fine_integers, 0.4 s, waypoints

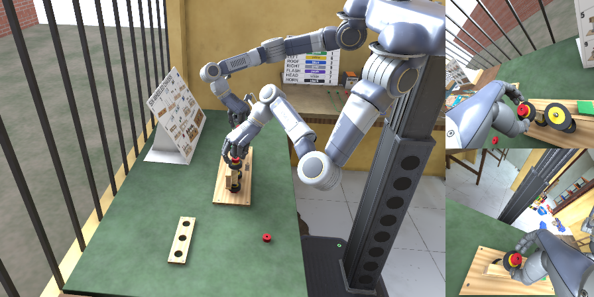R 466 -110 152, -2 1 -100, -95 30 2, 38, tips 15 20 125, 24 73 125, 6 73 125, -10 40 66, -22 39 59. L 464 117 152, 2 1 -100, -83 -56 -3, 39, tips 15 -20 124, 24 -73 125, 6 -74 125, -10 -40 66, -22 -39 59. Base. Camera 423 1048 776, 8 -84 -53, -99 -10 1
46589,-11029,15245,18468,-25245,-327,3840,1495,1987,12460,2410,7305,12529,644,7347,12543,-983,4028,6601,-2155,3893,5940,46397,11740,15175,-27561,14581,-212,3871,1533,-1970,12393,2388,-7327,12510,627,-7354,12529,-1002,-4043,6630,-2168,-3879,5947,0,0,0

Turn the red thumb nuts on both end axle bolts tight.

46613,-11023,15212,18339,-25338,-325,1622,1498,3015,12415,2364,6422,12536,644,6463,12500,-990,4052,6553,-2136,3894,5945,46405,11792,15208,-27491,14711,-189,1630,1536,-3140,12396,2391,-6143,12516,627,-6234,12528,-1005,-4058,6635,-2100,-3955,5868,-5,2,-3
